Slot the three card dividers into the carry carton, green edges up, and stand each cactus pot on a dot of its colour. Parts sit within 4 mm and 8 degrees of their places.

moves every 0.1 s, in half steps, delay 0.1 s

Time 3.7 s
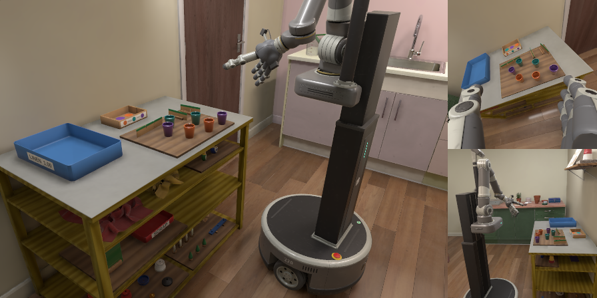C528 R520579573432562540569536562153t500408676i530590678m500590678r470590678e609466601

hold
B500500502
B500500507
B501500514
B502500521
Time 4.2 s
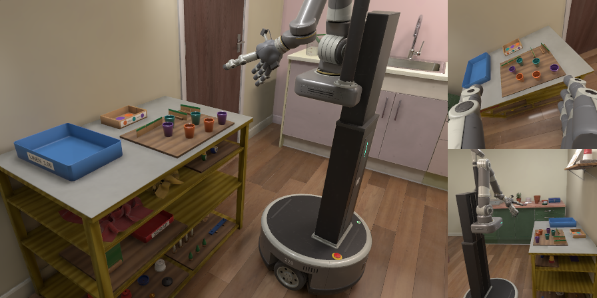C528 R521579570431562538568537563153t500408676i530590678m500590678r470590678e608466601

B502500527
B502500533
R501500497 B503500540
B503500546
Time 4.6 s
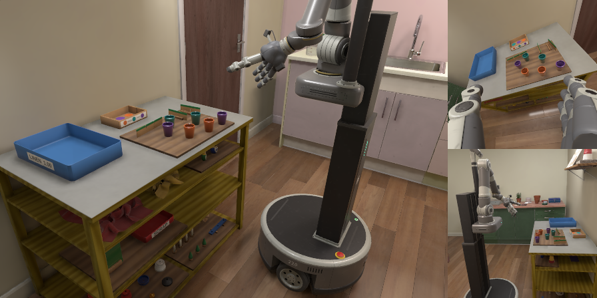C528 R524579559428562531561537570153t500408676i530590678m500590678r470590678e608466599

B503500551
B504500555
B505500560
R500500500 B505500565
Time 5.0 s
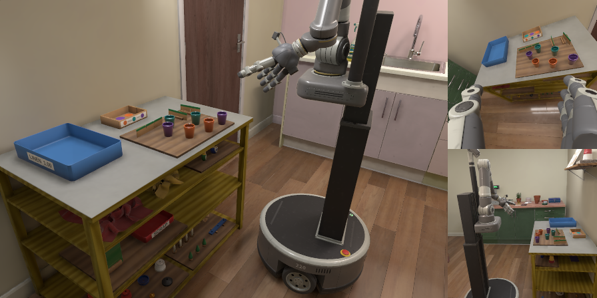C528 R532579542423562518548536580153t500408676i530590678m500590678r470590678e608466595

B504500569
B505500573
B505500576
B505500578
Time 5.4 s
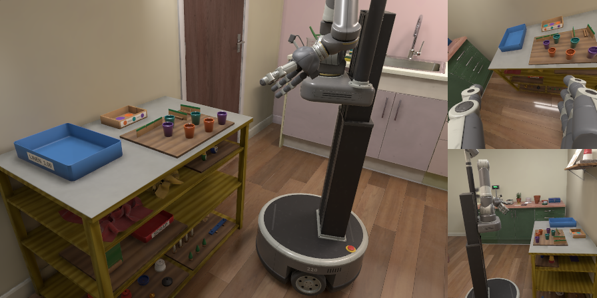C528 R546579522421562501529536588153t500408676i530590678m500590678r470590678e608466591

B506500579
B506500581
B506500583
B506501583
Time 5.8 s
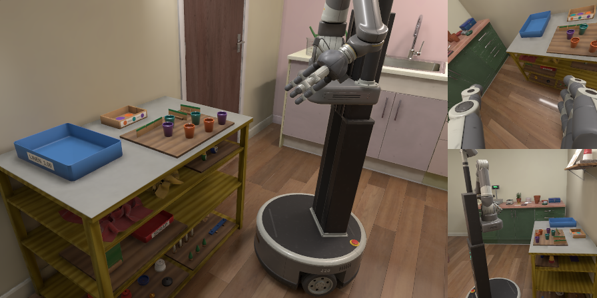C528 R567579504424562481507536593153t500408676i530590678m500590678r470590678e610466587

B506501583
B505501581
B505501579
B505501577
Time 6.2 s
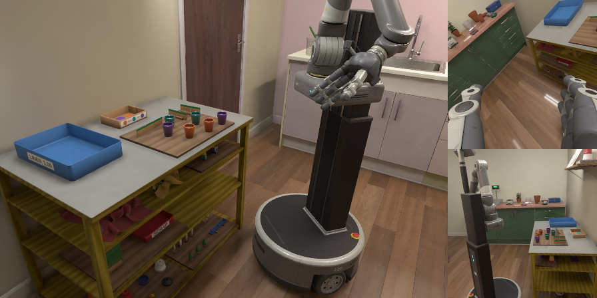C528 R592579492431562463483536592153t500408676i530590678m500590678r470590678e613466583

B506501575
B505500572
B505500568
B505500564
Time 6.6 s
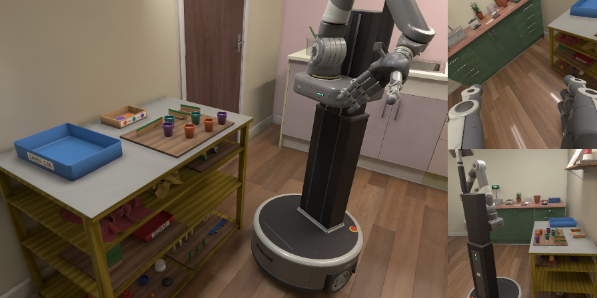C528 R617579487441562448463536585153t500408676i530590678m500590678r470590678e617466580

B504500560
B503500555
B503500550
B503500544
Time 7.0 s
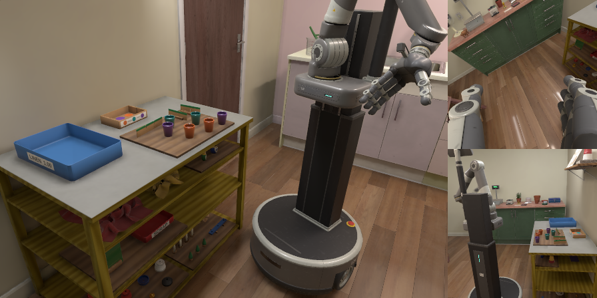C528 R636579487451562438448536577153t500408676i530590678m500590678r470590678e620466578

B503500538
B503500532
R498500501 B502500526
B501500519
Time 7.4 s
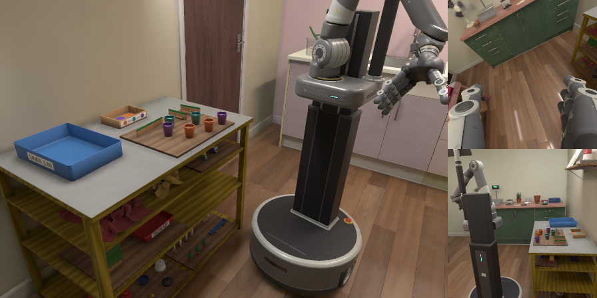C528 R647579489458562434441536572153t500408676i530590678m500590678r470590678e622466578

B501500512
R497498499 B501500506
B503500502
B510500500
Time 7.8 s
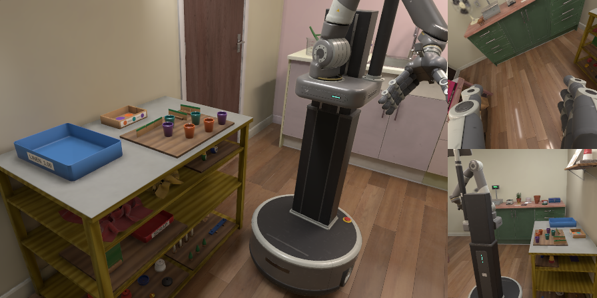C528 R649578489459562433439537570153t500408676i530590678m500590678r470590678e621466578

B520500499
B530500499
B539500499
B546500499
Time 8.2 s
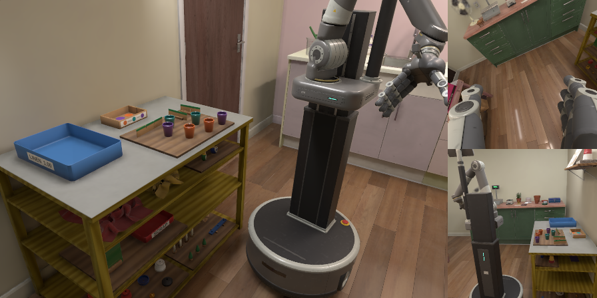C528 R641578479459562433439537570153t500408676i530590678m500590678r470590678e613466568

B552500500
B558500500
B562500499
B565500499
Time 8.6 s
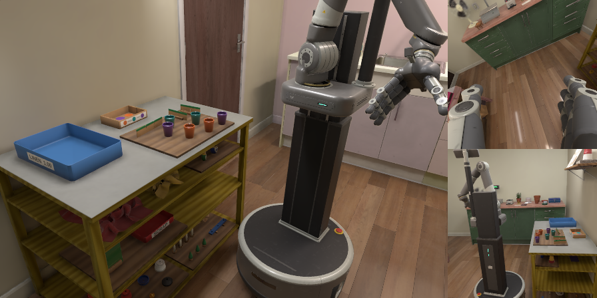C528 R625578459459562433439536570153t500408676i530590678m500590678r470590678e597466548

B566500499
B566500499
B565500499
B562500500
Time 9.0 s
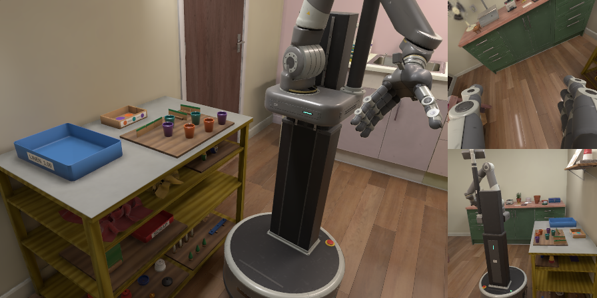C528 R605579436459562433439536571153t500408676i530590678m500590678r470590678e578466525

B558500500
B552500499
B546500499
R501500502 B538500499
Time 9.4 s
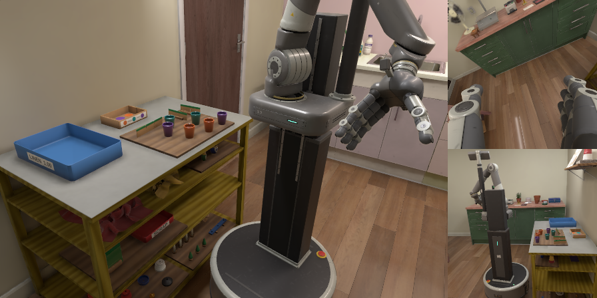C528 R590579417459562433439536571153t500408676i530590678m500590678r470590678e563466507

B530500500
B521500500
B511500500
B503500499
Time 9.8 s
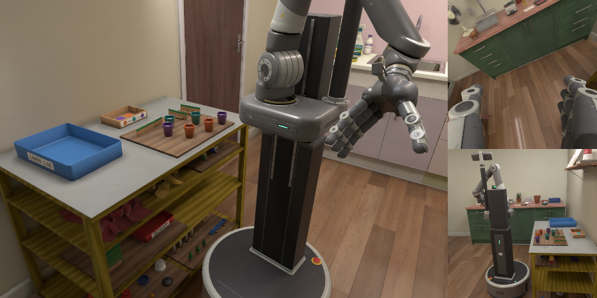C528 R584579410459562433439536571153t500408676i530590678m500590678r470590678e557466499

B500500494
B501500487
B501500480
B502500473
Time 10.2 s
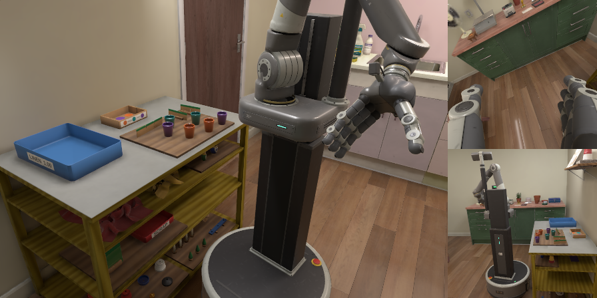C528 R579579409456562434442536573153t500408676i530590678m500590678r470590678e556466499

B502500466
B503500460
R497500499 B503500454
B504500449
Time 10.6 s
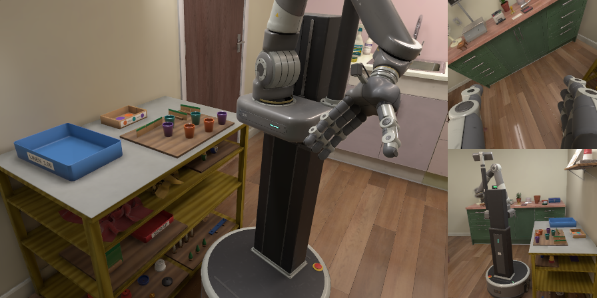C528 R564579406449562440451536579153t500408676i530590678m500590678r470590678e552466498

B504500444
B504500439
B504500434
R498500501 B505500430
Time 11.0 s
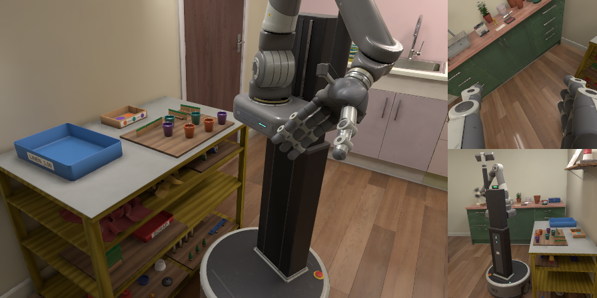C528 R541579405438562451467536587153t500408676i530590678m500590678r470590678e546466498

B505500427
B505500424
B505500422
B506500420
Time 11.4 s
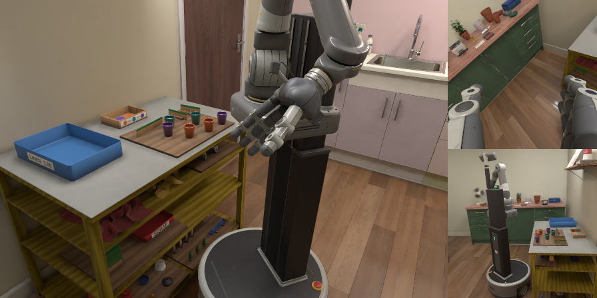C528 R511579410429562467488536592153t500408676i530590678m500590678r470590678e539466499

B506500418
B506500418
B506500418
B505500418
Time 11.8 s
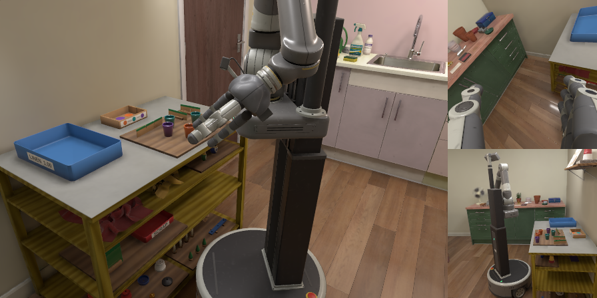C528 R482579423423562486512536592153t500408676i530590678m500590678r470590678e531466502

B505500419
B506500422
B506500424
B505500427
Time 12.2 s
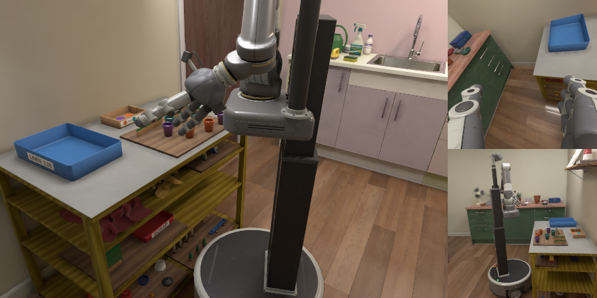C528 R458579442422562505534536587153t500408676i530590678m500590678r470590678e525466507

B505500431
B505500435
B504500439
B504500445
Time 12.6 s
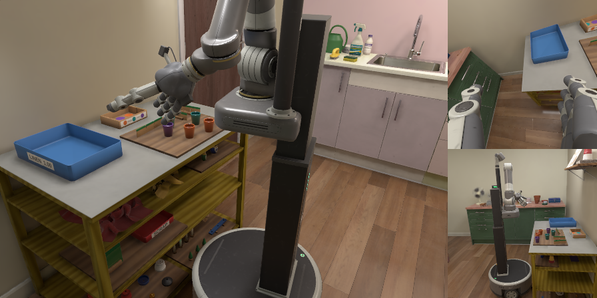C528 R442579462424562521551536578153t500408676i530590678m500590678r470590678e520466512

B504500451
B503500456
B503500462
R501500498 B502500469
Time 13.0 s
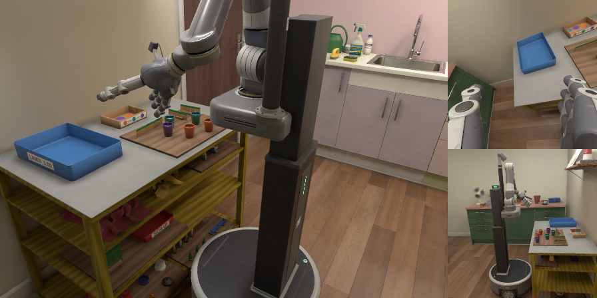C528 R433579477428562531562536570153t500408676i530590678m500590678r470590678e518466516

B502500476
B501500482
R502498499 B501500489
hold
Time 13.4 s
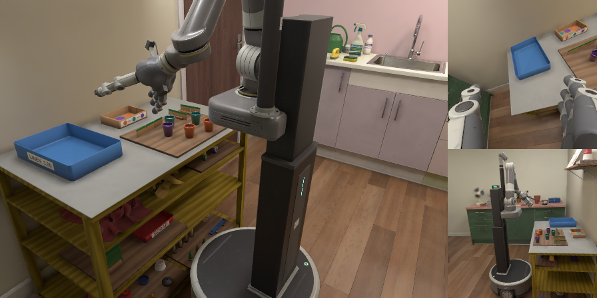C528 R431579484430562536566536566153t500408676i530590678m500590678r470590678e517466518

hold
hold
R499502509499510498500t500508500i500492500m500492500r500492500 B500500500
R496504518499520496500t500512500i500488500m500488500r500488500
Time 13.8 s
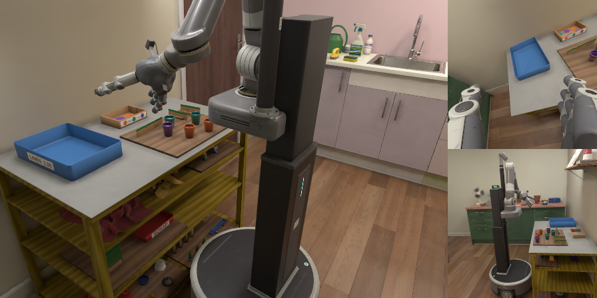C528 R431579485431562538568536564153t500409676i530588679m500588679r470588679e517466517

R492508526499526496500t500511500i500489500m500489500r500489500
R491510535498532494500t500509499i500490499m500490499r500490499
R491508537498536494500t500507499i500489499m500489499r500489499
R491508537498536494500t500507500i500489500m500489500r500489500
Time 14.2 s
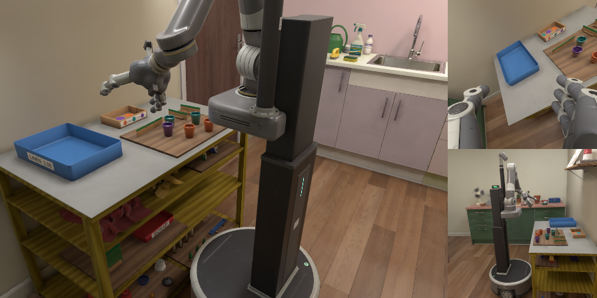C528 R429581492445565552582534545126t500423676i530572678m500572678r470572678e510468514

R491510537498536494500t500506500i500488500m500488500r500488500
R490510537498536494500t500507500i500488500m500488500r500488500
R490510537496536495500t500508499i500488500m500488500r500488500
R491510537494536496500t500509499i500488500m500488500r500488500
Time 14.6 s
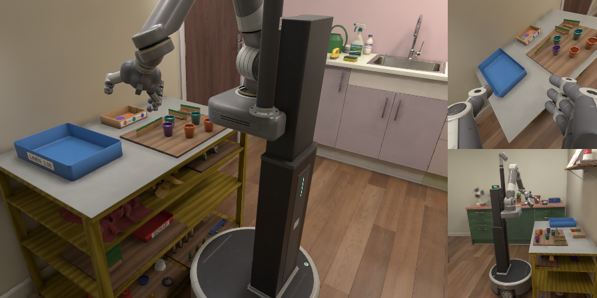C528 R427583501464569563593531520104t500431676i530558678m500558678r470558678e503470512

R491508537496536495500t500509499i500488500m500488500r500488500
R490508537496536495500t500510500i500488500m500488500r500488500
R490510539494536496500t500511500i500488500m500488500r500488500
R490510539494536496500t500511500i500488500m500488500r500488500
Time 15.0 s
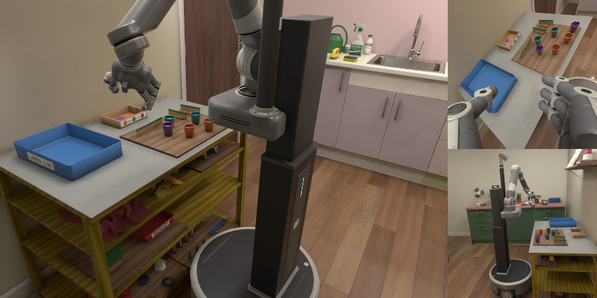C528 R426585509485572567596528491079t500441676i530543678m500543678r470543678e495473511

R492510539495536498500t500511500i500488500m500488500r500488500
R492512539495536498500t500512500i500488500m500488500r500488500
R490510539493536498500t500512500i500495500m500495500r500495500
R490510539493536498500t500512500i500495500m500495500r500495500
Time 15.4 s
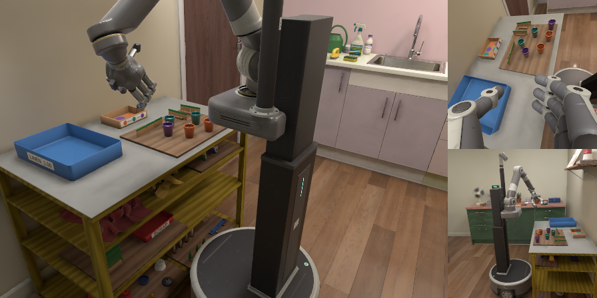C528 R424588518506576565590525463053t500454676i530530678m500530678r470530678e488475513

R490510539494536500500t500512500i500496500m500496500r500496500
R490512539494536500500t500512500
R492512539494536500500t500501500i500499500m500499500r500499500
R493512541494536500500t500504499i500497499m500497499r500497499
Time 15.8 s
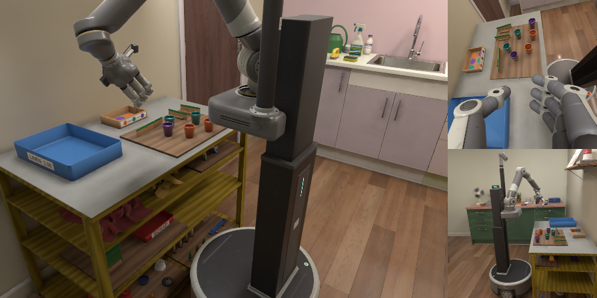C528 R423590526524579557576522438038t500466676i530527678m500527678r470527678e481478516

R491510541494536500500t500505500i500499500m500499500r500499500
R493510541494536500500t500505500i500500501m500500501r500500501
R493512541492534503500t500504500i500501500m500501500r500501500
R493512541492534503500t500503499i500498499m500498499r500498499
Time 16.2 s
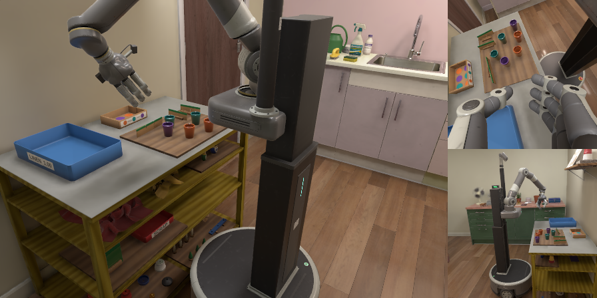C528 R421593535538581544555518419033t500470676i530526678m500526678r470526678e475481521

R493512541494536502500t500501500i500500499m500500499r500500499
R493512541495536504500i500501500m500501500r500501500
R495512540495536504500
R495512540495536504500
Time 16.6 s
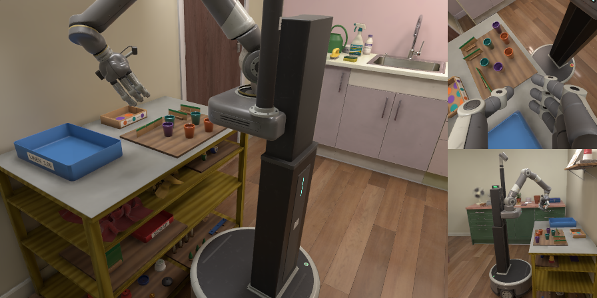C528 R420596543546584529530516406032t500471676i530526678m500526678r470526678e471484527

R493514541493536504500e485510524
R493514541494536506500
R495512540496536506500
R495514542496536506500
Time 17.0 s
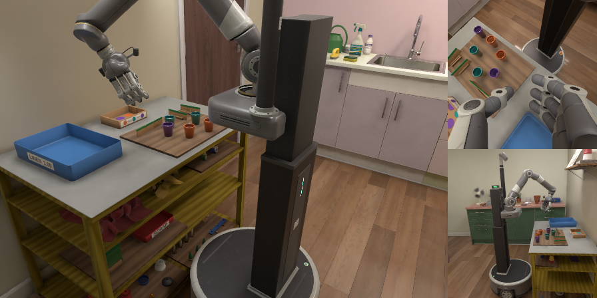C528 R418599552549587511502512401033t500471676i530526678m500526678r470526678e467487533

R495514540496534506500
R496514539498536505500
R496514539498536507500
R495514540496536508500
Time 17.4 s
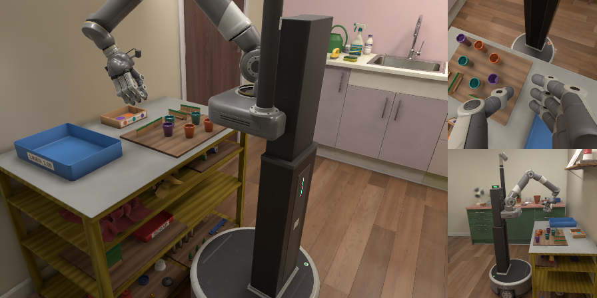C528 R417602561546589496474509404033t500471676i530526678m500526678r470526678e466489540

R496514539498536507500
R496516539498536507500
R496516537498536507500
R496516537498534507500
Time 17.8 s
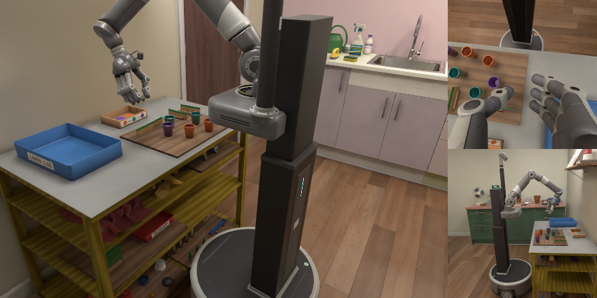C528 R416606569539591482447506415033t500471676i530526678m500526678r470526678e465490547

R496518537501534508500
R498518537501536508500
R498516537500536506500
R498518537502536506500e503504514
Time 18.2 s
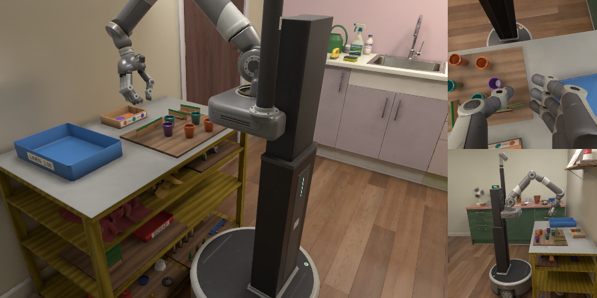C528 R415610577528592473426503433033t500471676i530526678m500526678r470526678e466491553

R497520535503536508500e504502511
R496520533503536508500e505500515
R497518535503536508500e505500515
R497520535503536508500
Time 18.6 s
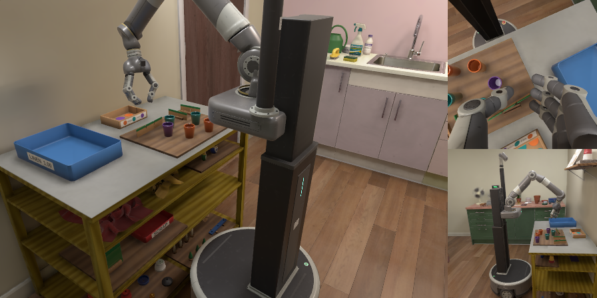C528 R413614585515594469410500456033t500471676i530526678m500526678r470526678e466492556

R498522532504536507500
R498524530504536507500
R498524530504536505500
R498524530506536504500
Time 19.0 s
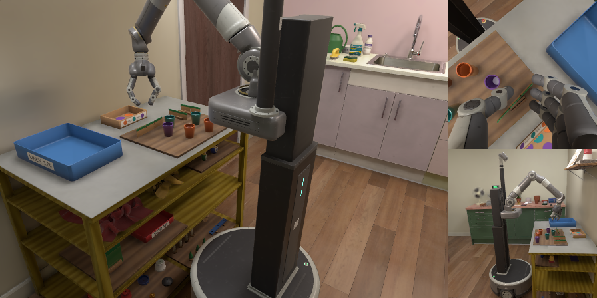C528 R413620592502595469401497484033t500471676i530526678m500526678r470526678e467493559

R497526528506534506500
R498528526506536506500
R498530526506536504500
R499530522506536504500
